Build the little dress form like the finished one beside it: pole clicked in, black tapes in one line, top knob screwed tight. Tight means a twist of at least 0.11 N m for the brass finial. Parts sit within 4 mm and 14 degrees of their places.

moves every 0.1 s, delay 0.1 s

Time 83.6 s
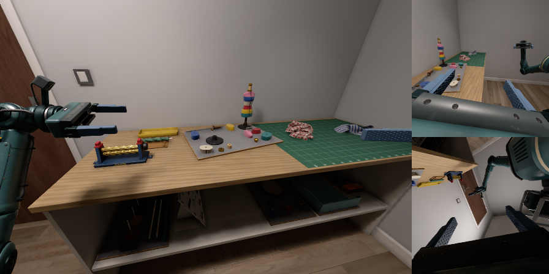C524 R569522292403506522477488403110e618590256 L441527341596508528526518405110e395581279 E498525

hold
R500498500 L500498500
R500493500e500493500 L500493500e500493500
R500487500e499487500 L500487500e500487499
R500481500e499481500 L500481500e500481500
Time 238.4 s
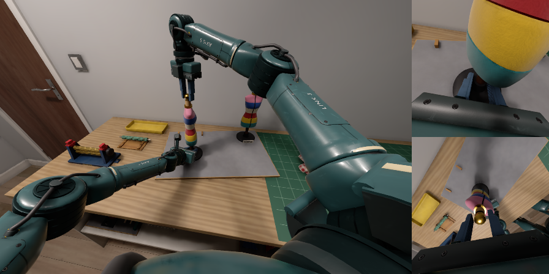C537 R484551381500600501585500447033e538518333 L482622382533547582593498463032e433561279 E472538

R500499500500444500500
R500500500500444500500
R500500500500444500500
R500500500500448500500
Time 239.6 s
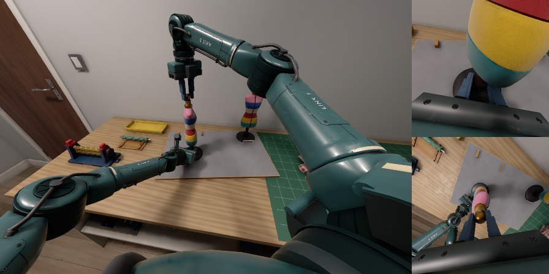C537 R484551381500600501578499563023e537519333 L482622382533547582593498463032e433561280 E472538

R501500501500524500495
R501500501500544500500
R500500500500554500500
R501500500500556500500
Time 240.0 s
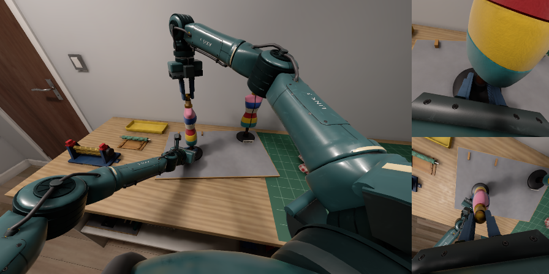C537 R484551381500600500594500533023e537519333 L482622382533547582593498463032e433560280 E472538

R501500501500556500500
R501500501500556500500
R501500500500556500500
R501500500500556500500
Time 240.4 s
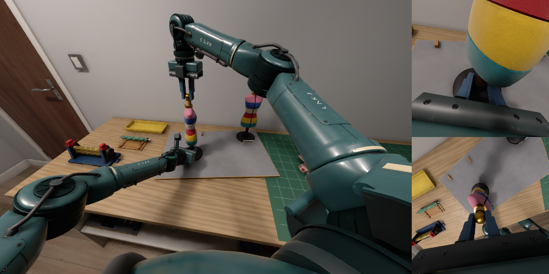C537 R484551381500600500582500443023e538518333 L482622382533547582593499463032e433561280 E472538

R501500500500556500500
R501500501500556500500
R501500500500556500500
R501500500500556499500
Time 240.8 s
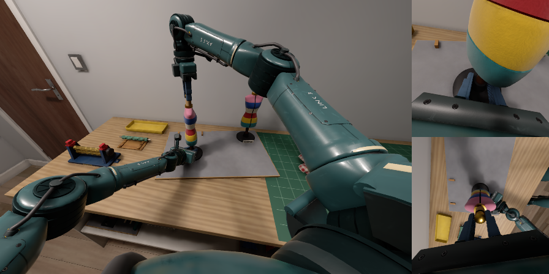C537 R484551381500600500513500401023e538518333 L482622382533547582593499463032e433561280 E472538

R501500500500556499500
R501500500500556500500
R501500500500556500500e502495499
R501500500500556500500
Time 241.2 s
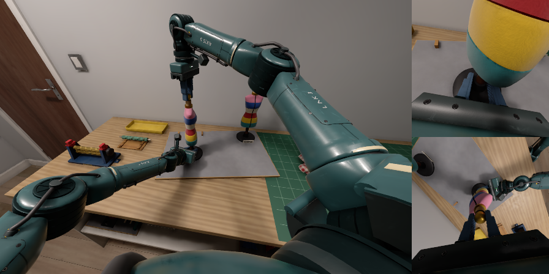C537 R484551381500600501435500424023e538517333 L482622382533547582593499463032e433561279 E472538

R501500500500555499500
R501500500500555499500
R501500500500556500500
R501500499500556500500
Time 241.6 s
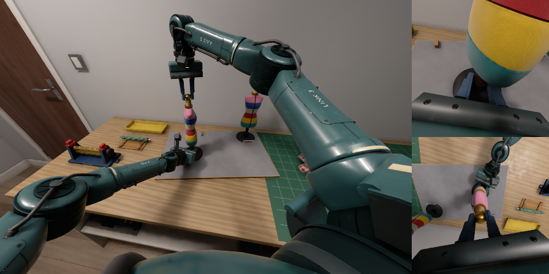C537 R484551381500600501400500496023e538517333 L482622382533547582593499463032e433561279 E472538

R501500499500556500500
R500501500500556500500
R500501500500556500500
R500501500500556500500
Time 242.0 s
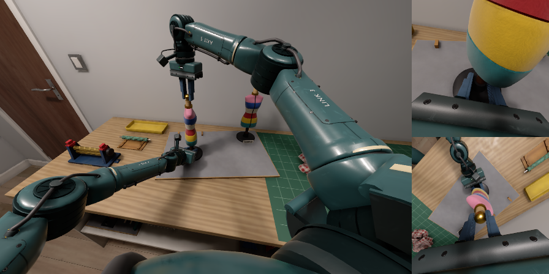C537 R484552381500600501430499571023e538516333 L482622382533547582593498463032e433561279 E472538

R501501500500556500500
R501501500500556500500
R500501500500556500500
R500501500500552500500
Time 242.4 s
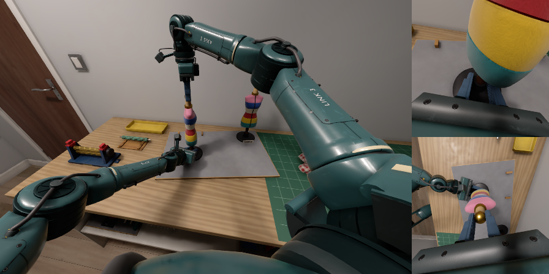C537 R484552381500600501506499600023e538515332 L482622382533547582593498463032e433561279 E472538

R501500500500533500500
hold
hold
R500500500500500500500
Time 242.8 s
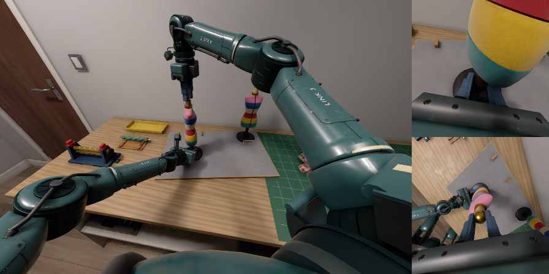C537 R484552381500600501544499590023e538515332 L482622382533547582593498463032e433561279 E472538

R500500500500500500510
hold
hold
R500500500
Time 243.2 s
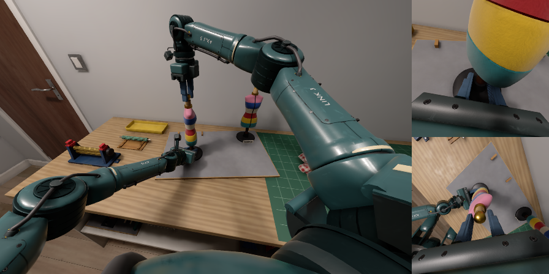C537 R484552381500600501544499590033e538515332 L482622382533547582593498463032e433561279 E472538

R500500500500496500500
R500500500500477500500
R500500500500456500500
R500500500500446500500
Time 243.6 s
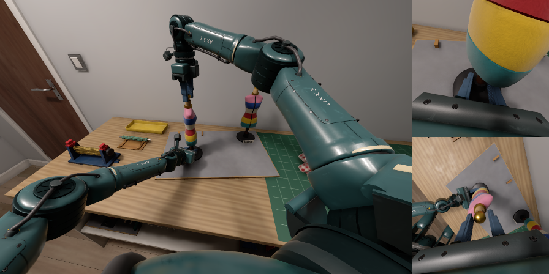C537 R484552381500600501522499598033e538515332 L482622382533547582593498463032e433561279 E472538

R500500500500444500500
R500500500500444500500
R500500500500444500500
R500500500500444500500
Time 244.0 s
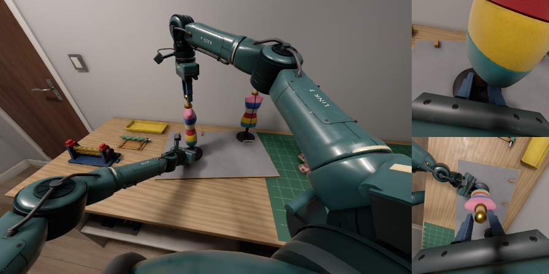C537 R484552381500600501443499582033e538517333 L482622382533547582593498463032e433561279 E472538

R500500500500445500500
R500500500500445500500
R500500500500444500500
R500500500501444500500
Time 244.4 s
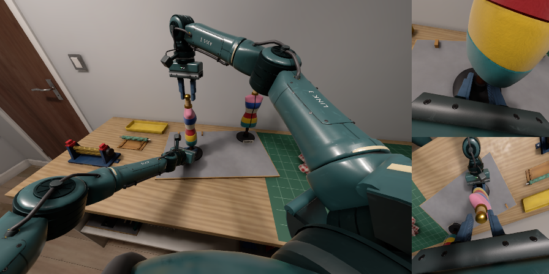C537 R484552381500600500401500513033e538517333 L482622382533547582593498463032e433561279 E472538

R500500500501444500500
R500500500500444500500
R500500500500444500500
R499500500500444500500e499498499
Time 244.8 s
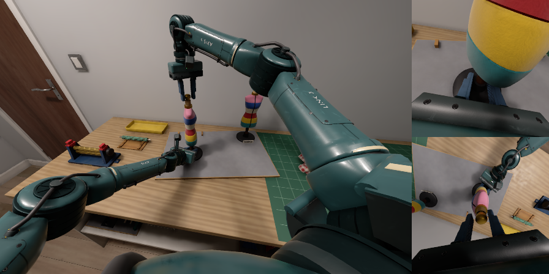C537 R484552381500600501424501435033e538518333 L482622382533547582593498463032e433561279 E472538

R500500500500444500500
R500499500500445500500
R500500500500445500500
R500500500500444500500
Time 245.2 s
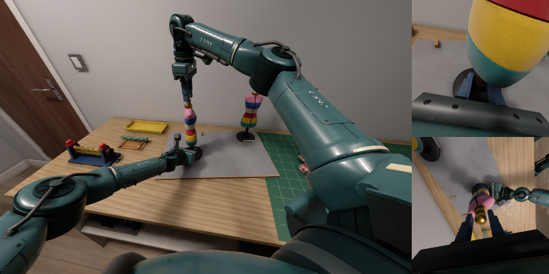C537 R484551381500600501486501401033e538517333 L482622382533547582593498463032e433561279 E472538

R500500500500444500500
R500500500500444500500
R500500500500444500500
R500500500500444500500
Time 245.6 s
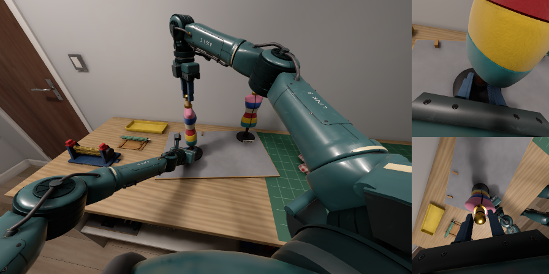C537 R484551381500600501572501431033e538518333 L482622382533547582593498463032e433561279 E472538

R500500500500444500500
R500500500500444500500
R500500500500445500500
R500500500501445500500
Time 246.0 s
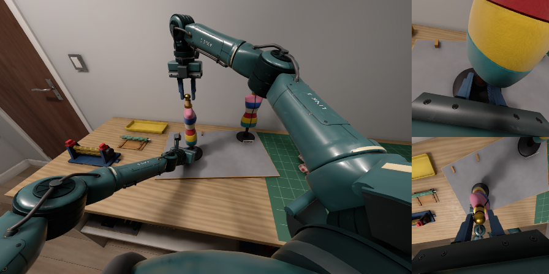C537 R484551381500600500600500507033e538519333 L482622382533547582593498463032e433561279 E472538

R500500500501448500500
R500500500500467500500
R500500500500488499500
hold
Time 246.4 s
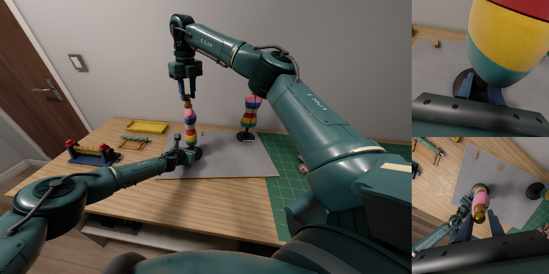C537 R484551381500600501579500562033e538519333 L482622382533547582593498463032e433561279 E472538

R500500500500500500486
hold
hold
hold
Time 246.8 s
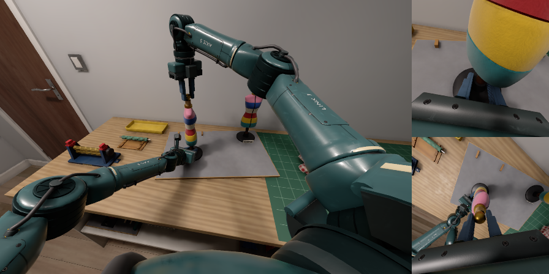C537 R484551381500600501578500562023e538519334 L482622382533547582593498463032e433561280 E472538

R501500501500504500500
R501500501500523500495
R501500500500544500500
R500500500500555500500
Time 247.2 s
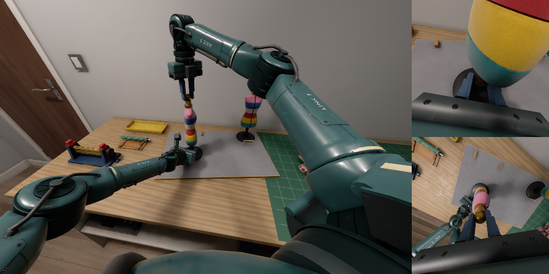C537 R484551381500600501590500543022e538519334 L482622382533547582593498463032e433561280 E472538

R501500501500557500500
R501500501500556500500
R501500501500556500500e501496499
R501500500500556500500
